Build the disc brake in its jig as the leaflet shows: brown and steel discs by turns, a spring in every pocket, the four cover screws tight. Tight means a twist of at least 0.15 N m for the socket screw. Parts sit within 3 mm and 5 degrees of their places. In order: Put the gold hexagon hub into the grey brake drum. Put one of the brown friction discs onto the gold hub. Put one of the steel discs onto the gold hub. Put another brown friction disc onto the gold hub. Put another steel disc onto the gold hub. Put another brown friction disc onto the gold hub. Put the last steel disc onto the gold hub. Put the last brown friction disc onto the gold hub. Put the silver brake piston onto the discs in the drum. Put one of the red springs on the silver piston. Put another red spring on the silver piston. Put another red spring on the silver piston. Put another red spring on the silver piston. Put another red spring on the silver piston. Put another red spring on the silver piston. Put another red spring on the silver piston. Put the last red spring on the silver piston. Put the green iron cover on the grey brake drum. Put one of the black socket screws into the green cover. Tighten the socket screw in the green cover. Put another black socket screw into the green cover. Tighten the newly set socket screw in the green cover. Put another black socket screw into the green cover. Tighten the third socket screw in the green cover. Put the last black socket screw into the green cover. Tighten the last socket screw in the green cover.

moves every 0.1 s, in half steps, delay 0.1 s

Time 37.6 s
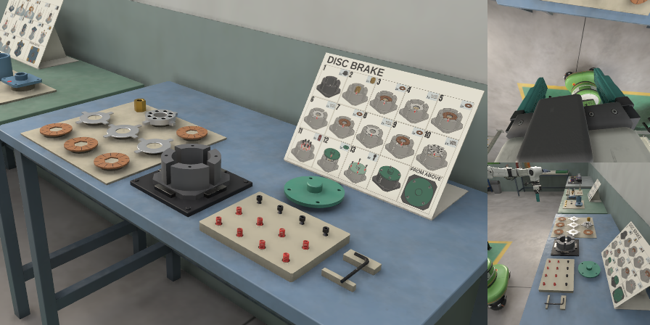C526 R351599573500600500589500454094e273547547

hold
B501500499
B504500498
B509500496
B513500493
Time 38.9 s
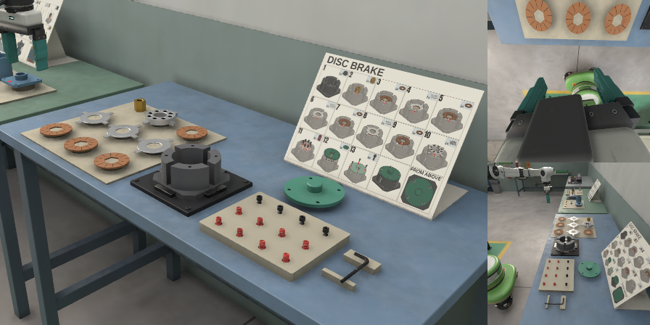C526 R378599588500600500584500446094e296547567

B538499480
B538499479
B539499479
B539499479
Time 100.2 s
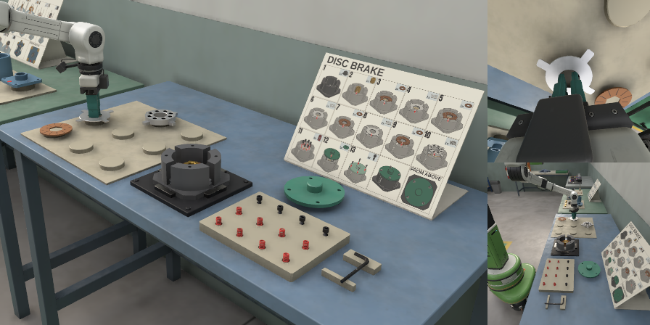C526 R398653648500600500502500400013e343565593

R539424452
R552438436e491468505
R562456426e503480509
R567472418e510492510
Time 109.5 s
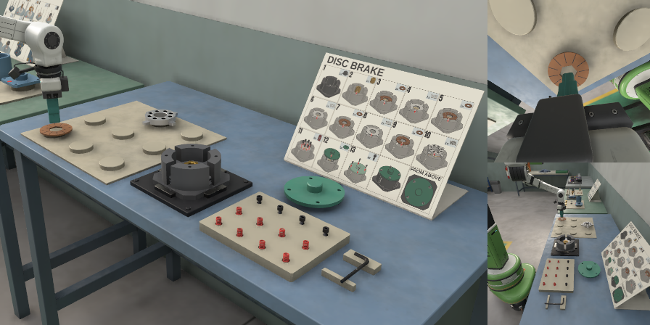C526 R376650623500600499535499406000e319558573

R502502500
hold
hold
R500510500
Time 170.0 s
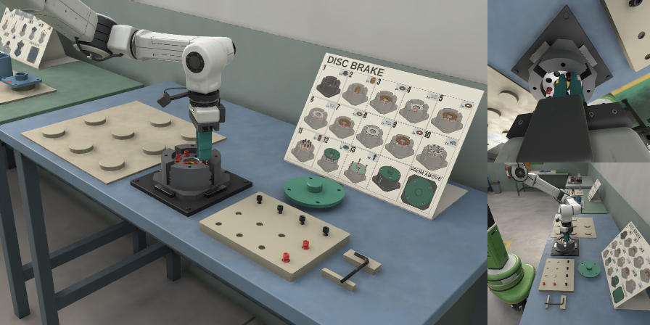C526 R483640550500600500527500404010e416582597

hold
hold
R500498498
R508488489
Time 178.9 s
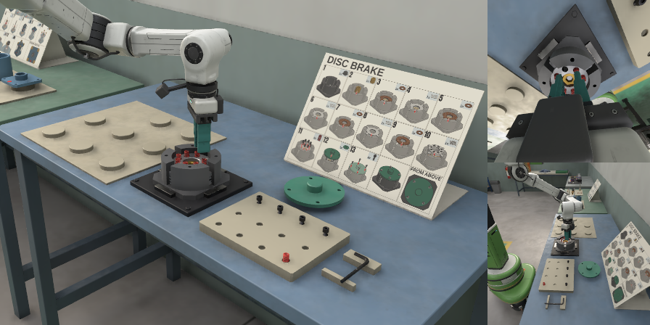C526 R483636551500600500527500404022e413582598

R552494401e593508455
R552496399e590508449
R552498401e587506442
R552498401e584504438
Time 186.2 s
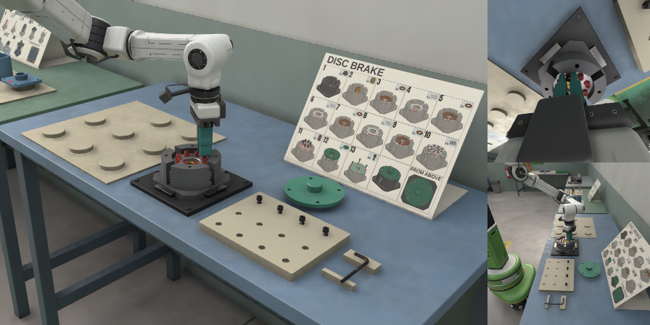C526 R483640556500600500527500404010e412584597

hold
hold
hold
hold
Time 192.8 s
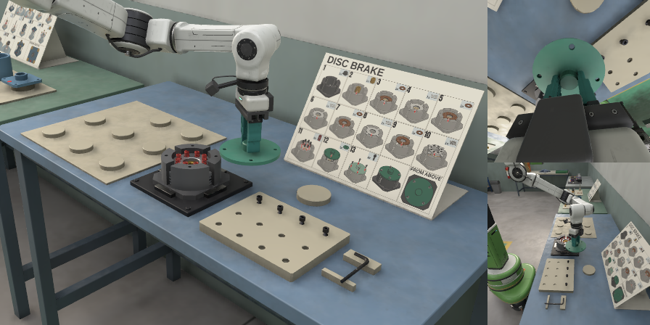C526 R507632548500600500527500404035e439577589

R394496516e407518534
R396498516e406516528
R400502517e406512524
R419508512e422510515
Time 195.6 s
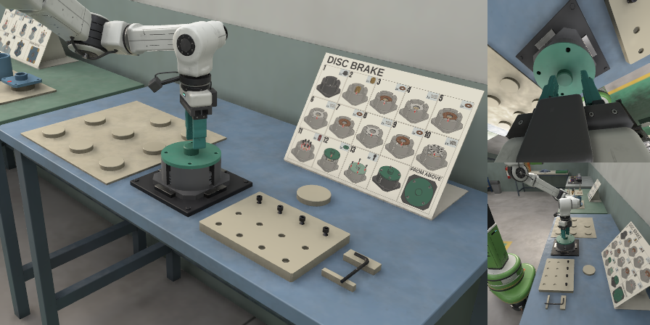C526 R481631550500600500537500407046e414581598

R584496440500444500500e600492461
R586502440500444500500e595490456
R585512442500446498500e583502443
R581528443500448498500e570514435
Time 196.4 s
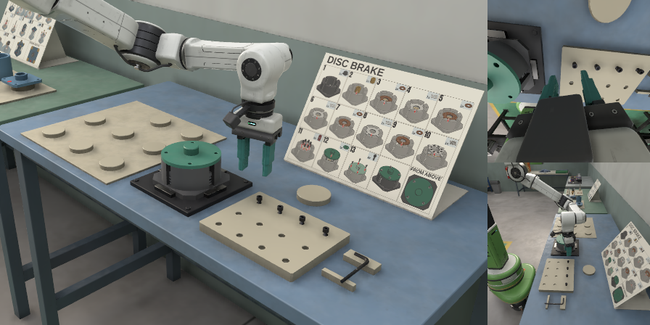C526 R513639527499600500590500456046e448583577

R502532498500498498500
R498516500
R500508502
hold
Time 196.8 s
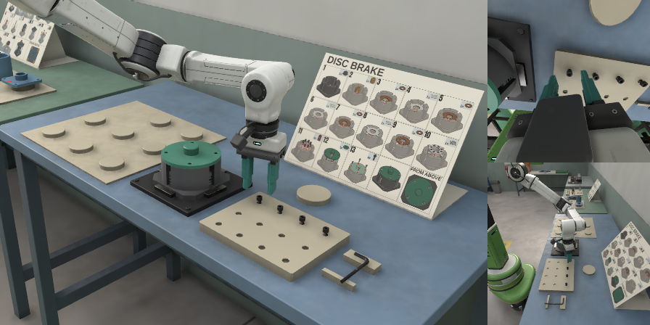C526 R515647525500600500591500459046e448587574

hold
hold
R500512498500500500476
R500524498
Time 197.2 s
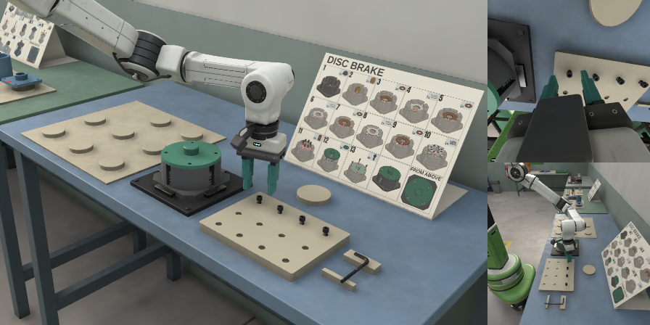C526 R515648526500600500591500459046e447587574

R500524498
R500518498
R500510500
R500504500
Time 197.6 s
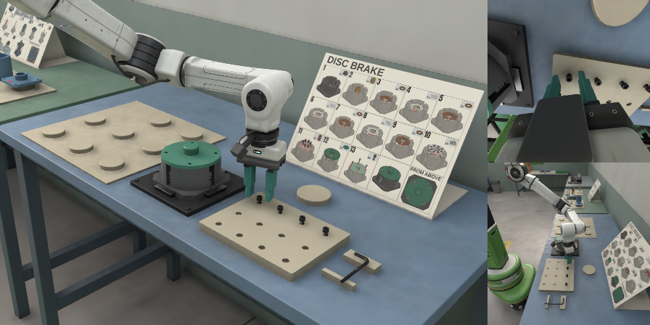C526 R515652525500600500591500459032e447589572

hold
R500500500
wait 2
R500500500500500500478
hold
R500500498
hold
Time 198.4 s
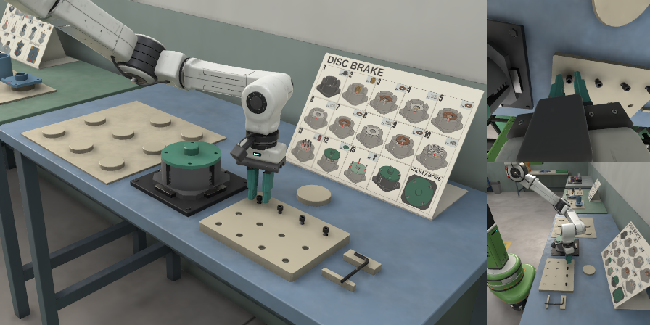C526 R515653525500600500591500459022e447589572

hold
hold
hold
hold
R500488500
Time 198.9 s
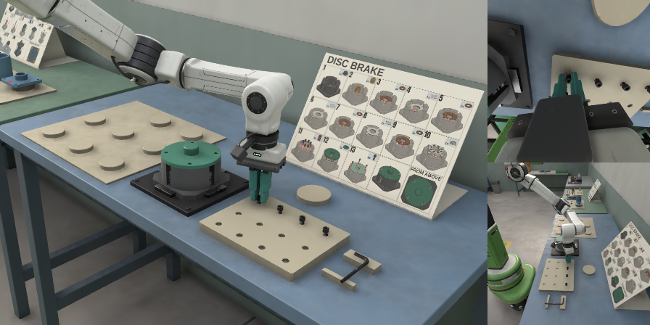C526 R515653525500600500591500459012e447589572

R500470500e507484509
R500448502500498500500e509476516
R495426505500494500500e509474520
R488412512500484500500e500476524
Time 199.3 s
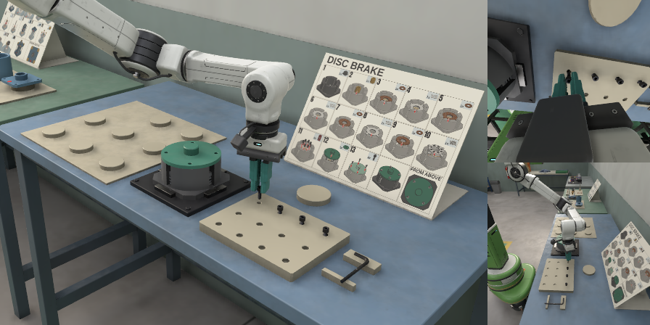C526 R515645525500600500592500460012e448586574

R477408524500470502500e489480530
R464422542500452502500e473486540
R447444558500434502500e457474559
R437468568500420500500e444458576
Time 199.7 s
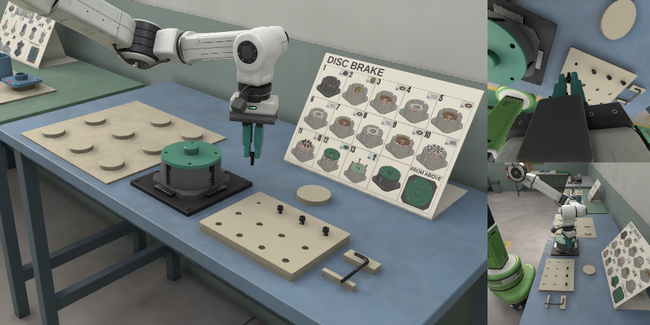C526 R509628532500600500599500486012e445582581

R432486575500412500500e427474568
R432504573500412502500e415510544
R437516568500418502500e411532523
R453524551500438502500e429534510
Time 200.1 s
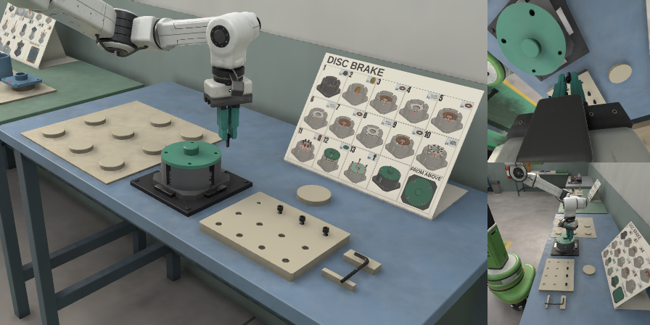C526 R495626547500600500588500547012e430578594

R475526528500466502500
R490522508
R498514502502498500500
R500508502
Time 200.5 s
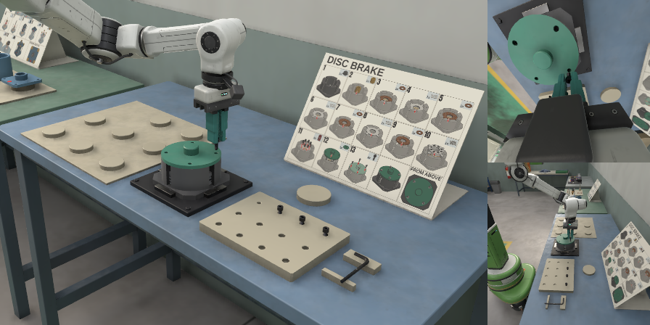C526 R490631553499600500576501565012e420584594

hold
hold
hold
R500506500
R500512500
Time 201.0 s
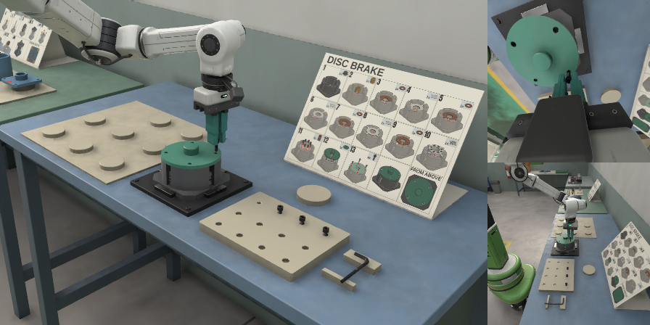C526 R490632553500600500576500565012e420584594

R500518500
R500520500
R500520500
R500516500
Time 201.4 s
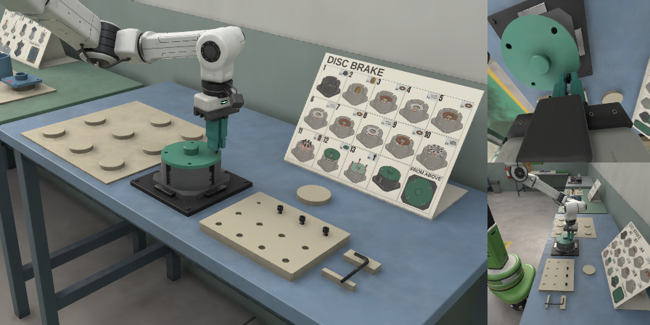C526 R490636553500600500576500565012e419586593

hold
hold
R500502500500546500500e503478515
R500502500498592500500
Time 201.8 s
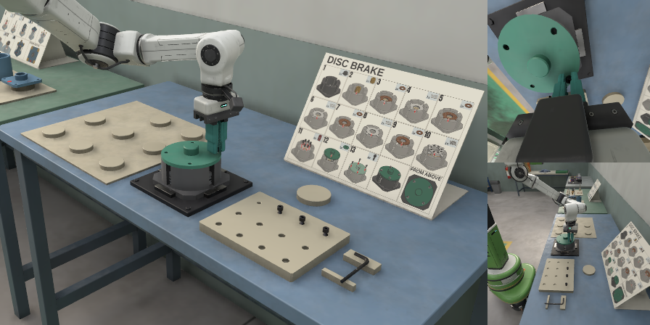C526 R490637553500600500578500563012e418587593

R500502500500612500500e514452527
R500502500500614500500
R500502500500616500500e516452523
R500502500500616500500
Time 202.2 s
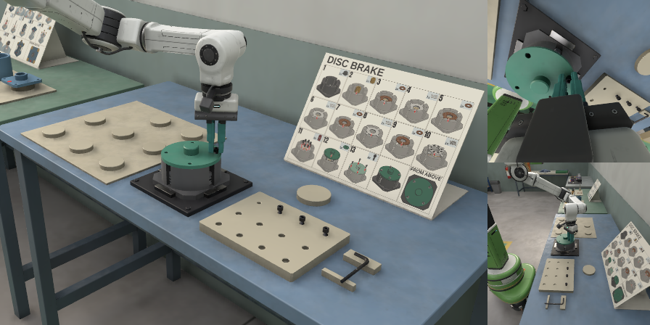C526 R490637553500600500599500487012e421578598

R500500500500614500500e517454517
R500500500500614500500
R498500500500614500500e516458513
R498500500500614498500
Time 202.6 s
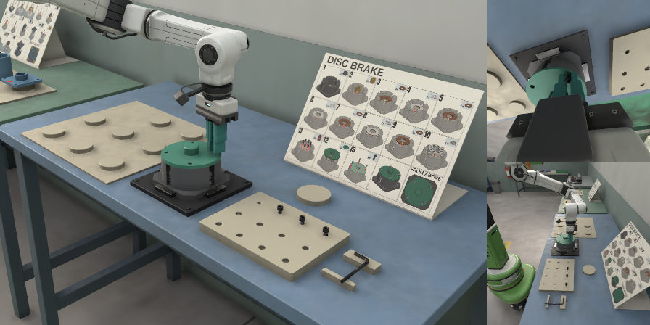C526 R490637553500600499556500417012e424568602

R498500500500614498500e517460509
R498500500502614500500
R498500500502614500500
R498500500500614500500e515464505
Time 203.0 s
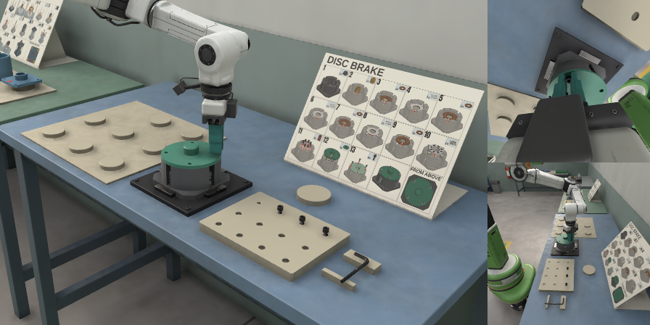C526 R490637553500600500477500403012e427560604

R500500502500614500500
R500500502502614500500
R500500502502614500500e516470501
R500500502502614500500
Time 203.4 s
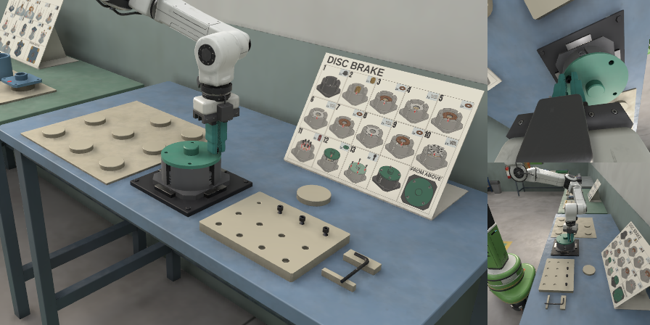C526 R490637553500600500412500452012e430554605

R500500502502614500500
R500500502500614500500e514472498
R500500502500614500500
R500500502502614500500
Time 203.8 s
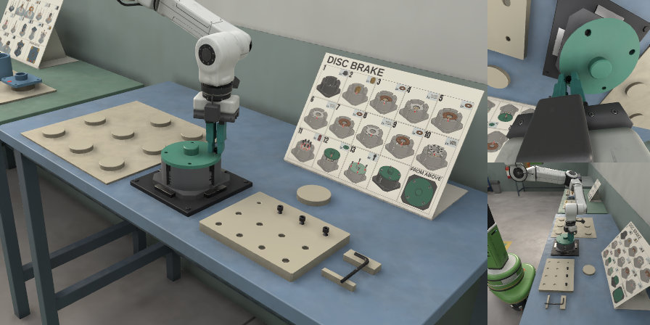C526 R490637553500600499406500533012e433548605

R500500502502614498500e511480498
R502500502500614500500
R502500500500614500500e513478496
R502500500500608500500
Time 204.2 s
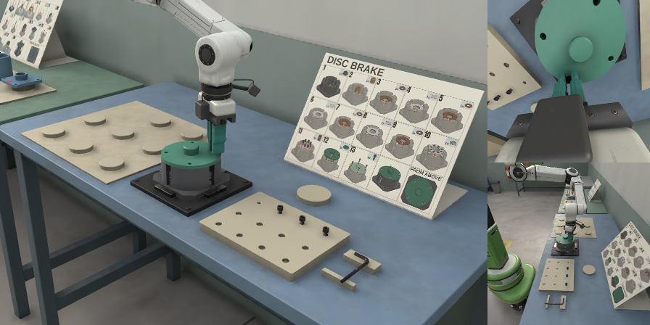C526 R490637553499600500462500592012e436544604

R502500500500568498500
R502500500500526498500
hold
hold
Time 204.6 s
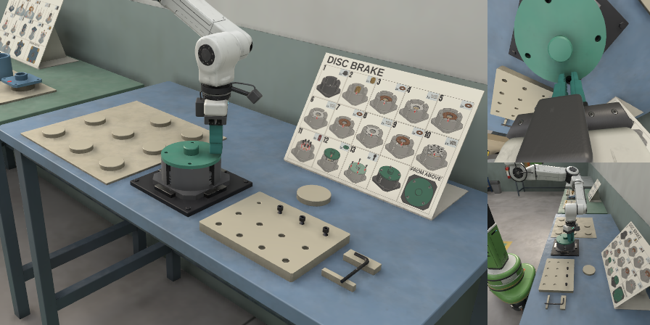C526 R490637553500600500502500600012e437541604

R502500500500498500515
R502500500500498500506
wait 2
R500500500500492500500
R498498500500454500500e498500502
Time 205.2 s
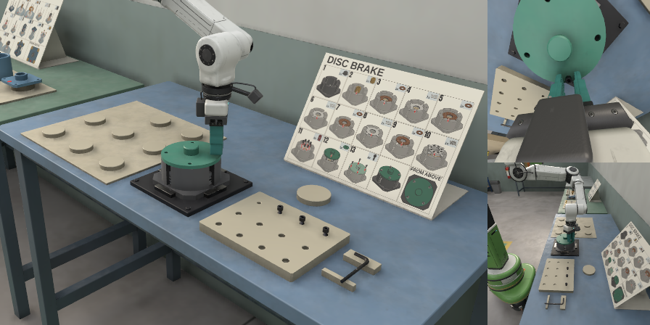C526 R491637553500600500502500600018e437541604

R498498500500410500500
R498498498500390500500
R500500498500386500500e489522502
R500500500502386500500
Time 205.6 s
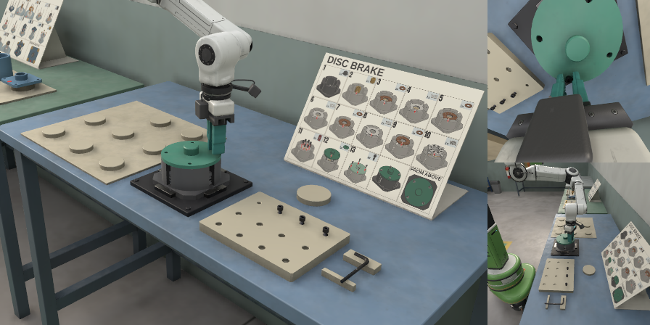C526 R490637553500600499450500587018e435544604

R502500500500386500500e492518501
R500498500500386500500
R500498500500386500500
R500500500500386500500e490522500
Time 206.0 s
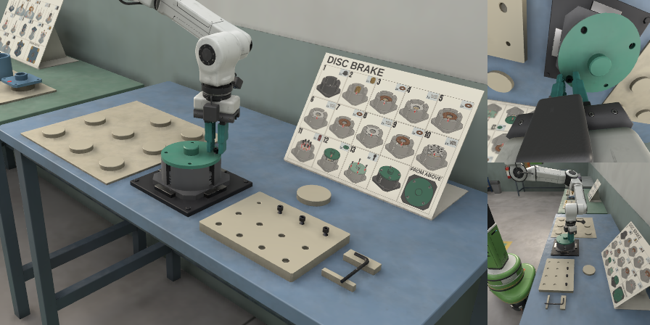C526 R490637553500600500402500521018e433548605

R500500500500386500500
R500498500502386500500
R498500500500386500500e489532496
R500500500500386500500
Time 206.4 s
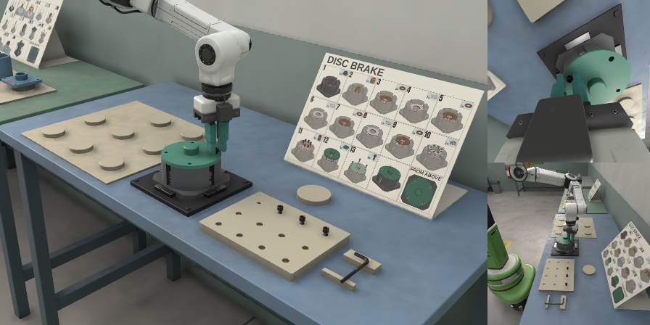C526 R490637553500600500419500442018e431553605

R498500500500386500500e487532496
R500498500500386500500
R500498500500386500500e487532494
R500500500500386500500
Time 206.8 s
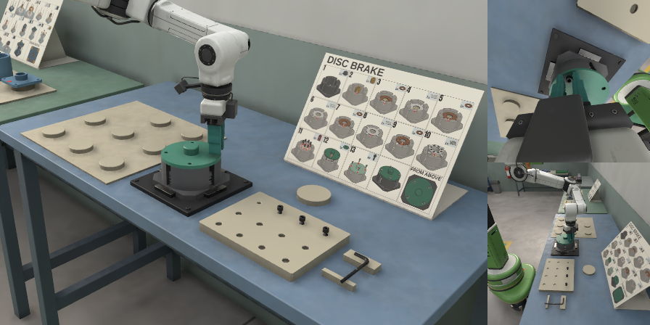C526 R490637553500600500489500401018e427560604

R500500498500386500500e487534492
R498500500500386500500
R498498500500386500500e486536489
R500500500500386500500
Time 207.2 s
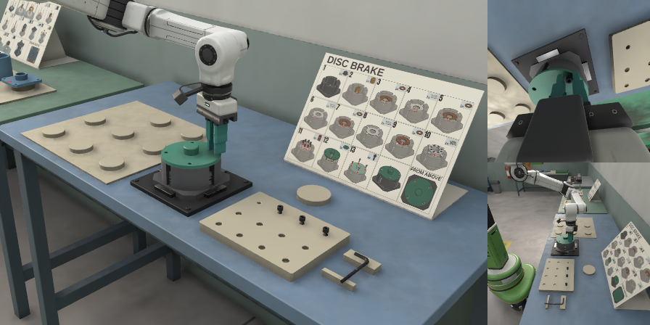C526 R490637553500600500566500425018e424568602

R500500498500386500500
R500500498500386500500e485542481
R500498500500386500500
R500500500500386500500e488542478
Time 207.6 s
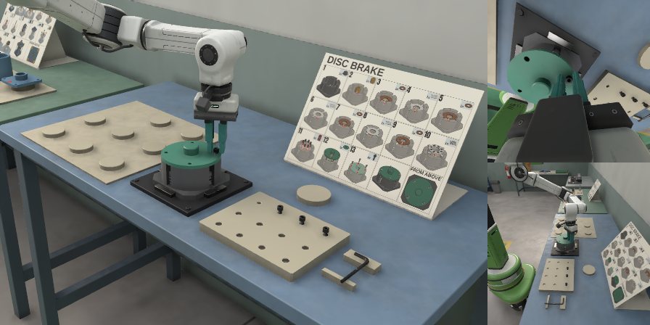C526 R490637553500600500600500499018e421577598

R500500498500394500500
R500500498500432500500
hold
hold
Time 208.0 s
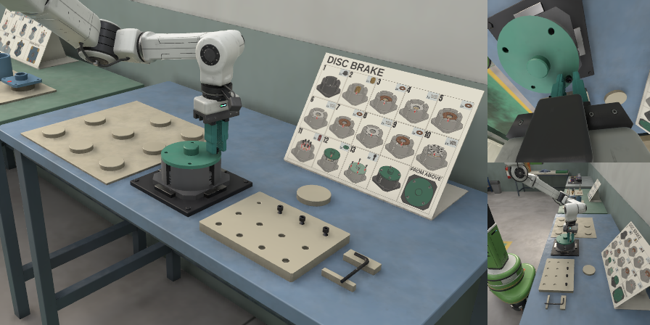C526 R490637553500600499576500564018e418586594

hold
R500498500502500500482
hold
R500500500500500500500
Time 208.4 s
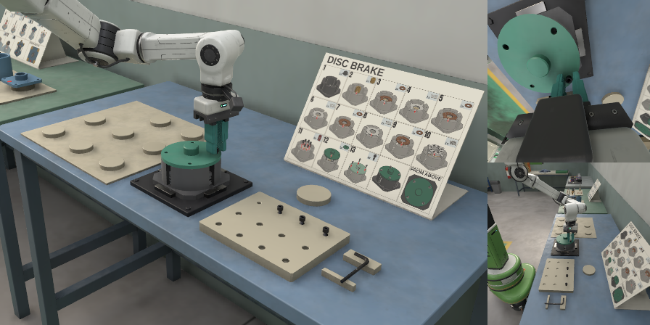C526 R490637553500600500575500566018e419586594

hold
hold
hold
R500500500500526500500
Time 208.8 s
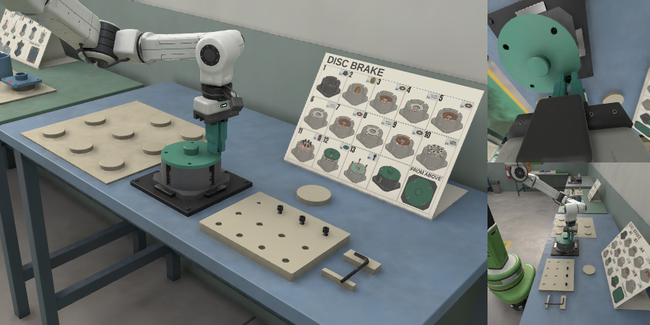C526 R490637553500600500575500566012e419586594

R500500500500570500500e509468520
R500500500500602500500
R500500500500612500500e514450527
R500500500500614500500
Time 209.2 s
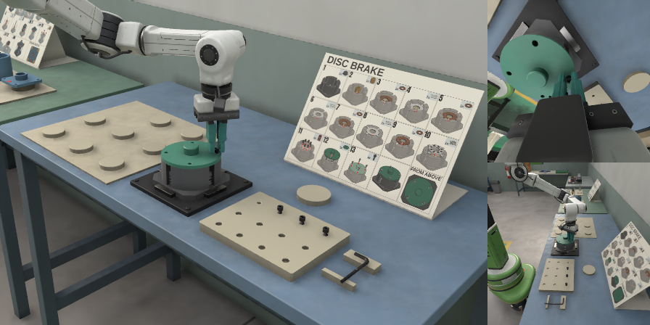C526 R490637553500600500598500518012e420580597

R500500500500614500500
R500500500500614500500e515456517
R500500500500614500500
R500500500500614500500e518456513
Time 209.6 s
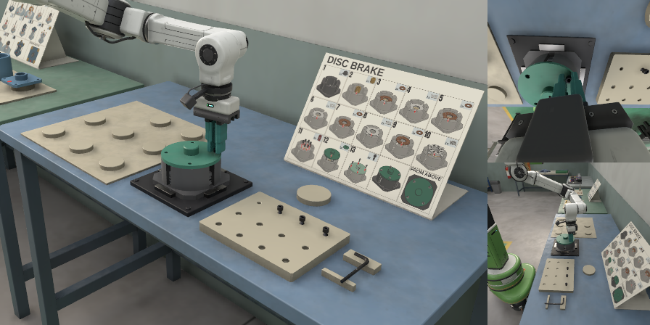C526 R490637553500600500579500439012e423571601

R500500500500614500500
R500500500500614500500
R500500500500614500500e515462509
R500500500500614500500
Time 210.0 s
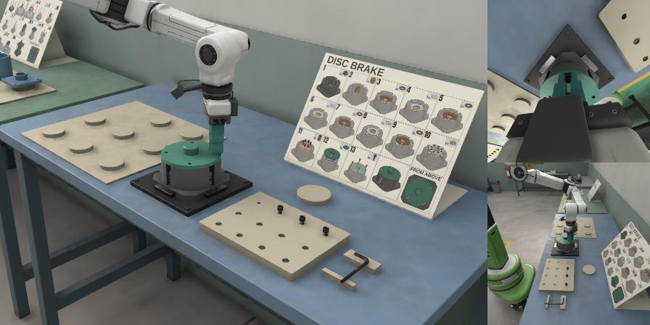C526 R490637553500600500507500400012e427563603

R500500502500614500500
R500500502500614498500e513466504
R500500500500614498500
R500500500500614500500
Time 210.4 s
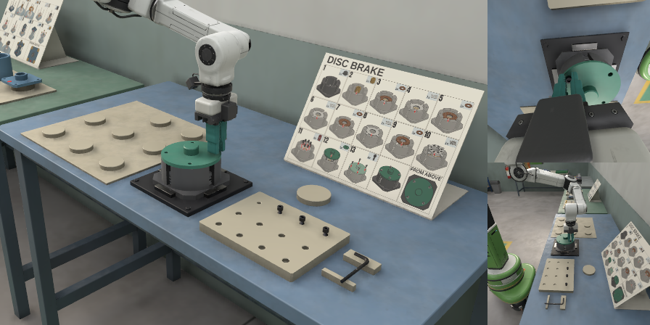C526 R490637553500600499431500428012e430555604

R500500500502614500500e516468501
R500500500500614500500
R500500500500614500500
R500500500500614498500e513476498
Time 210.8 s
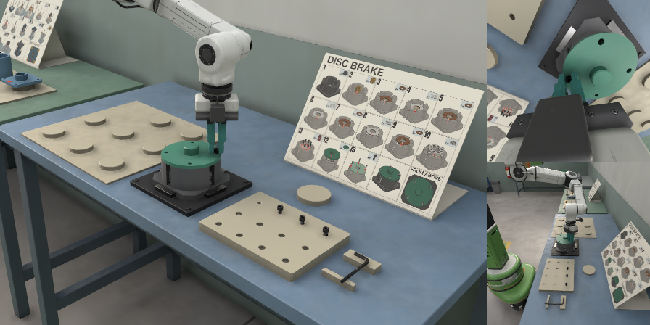C526 R490637553500600500400500503012e433549605

R500500500500614498500
R500500500500614500500
R500500500500614500500e511480498
R500500500500614500500
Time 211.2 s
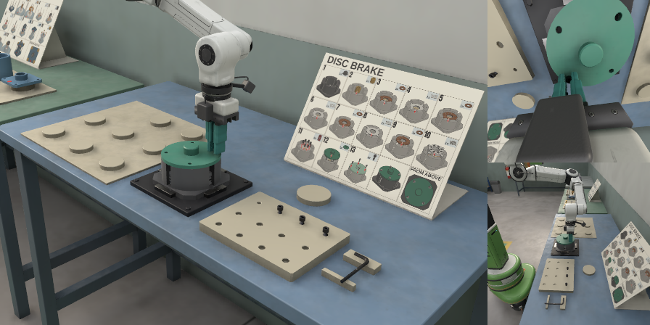C526 R490637553500600500435500576012e435545604

R500500500500614500500e511478498
R500500500500590500500
R500500500500544500500
R500500500500512500500
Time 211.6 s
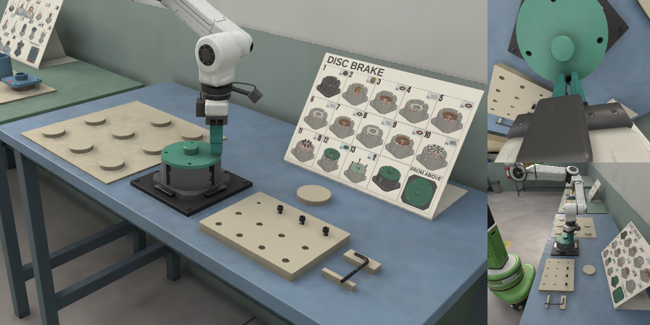C526 R490637553500600500500500600012e437541604

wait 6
R500500500500500500515
R500500500500500500506
hold
hold
hold
hold
hold
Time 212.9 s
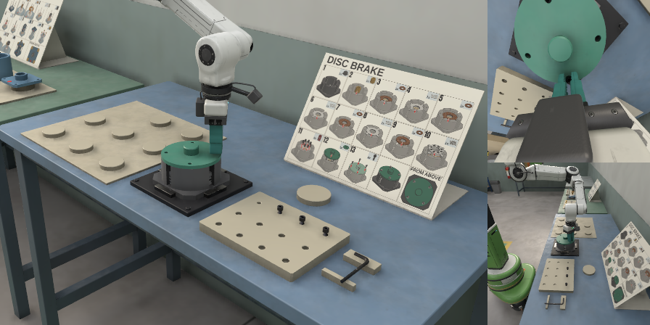C526 R490637553500600500502500600012e437541604

hold
hold
R500500500
R500500500500474500500
R500500500500430500500e493508503
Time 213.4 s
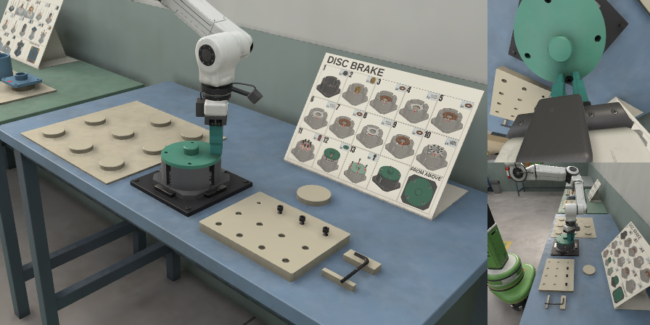C526 R490637553500600500502500600018e437541604

R500500500500398500500
R500500500500388500500e491514503
R500500500500386498500
R500498500500386500500
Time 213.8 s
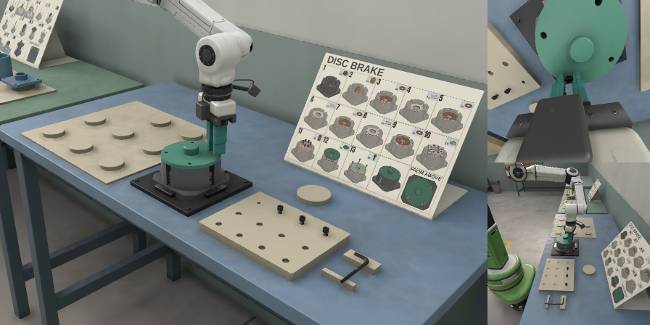C526 R490638553500600500442500581018e436544604

R498500498500386500500e490526500
R500500500502386500500
R500500500500386500500e490522500
R500498500500386500500
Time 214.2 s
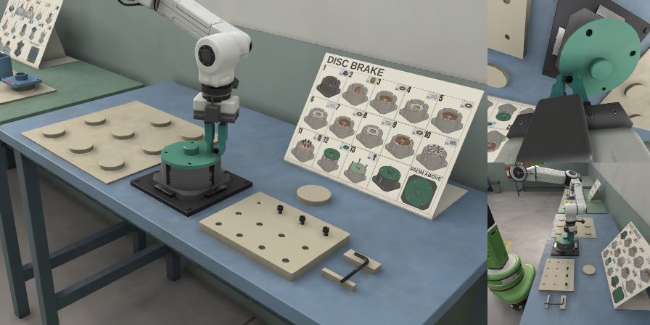C526 R490638553500600500401500511018e433549604

R500500500500386500500
R500500500500386500500e488528498
R498500500500386500500
R500498500500386500500e488526498
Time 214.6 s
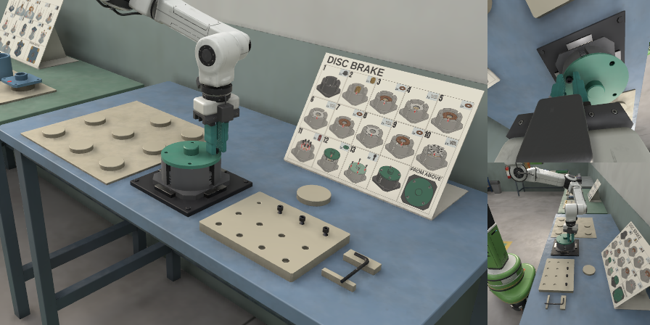C526 R490638553500600500425500434018e430554605

R498500500500386500500
R500500500500386500500
R500500498500386500500e487532494
R500498500500386500500
